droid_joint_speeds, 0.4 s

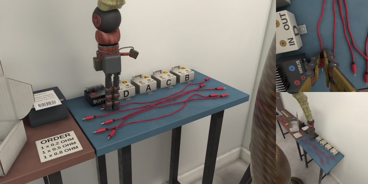R joints -8 54 35 68 0 22 -61, 638 91 780, 1 0 -100, -94 35 -1, 9. Torso joints 398. Camera 29 509 1179, 67 -59 -44, -66 -75 -1

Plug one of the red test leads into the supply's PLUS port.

[-0.14, -0.26, 0.19, 0.11, -0.98, -0.15, 0.82, 1.00, 0.000]
